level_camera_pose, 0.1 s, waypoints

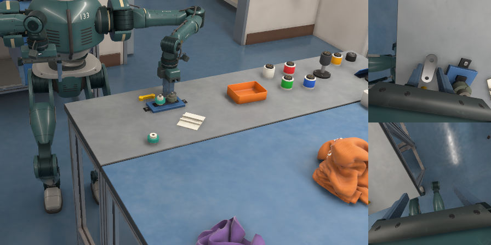R -440 791 1460, 0 100 0, -95 0 -30, 110. L -2 942 1692, 0 100 0, 47 0 -88, 37. Base. Camera 954, 4 54 84, 100 -7 0
R390698615500600500405500470110 L499735673500600500547500412037 B500500500

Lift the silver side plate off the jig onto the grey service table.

L499736673500600500546500411037
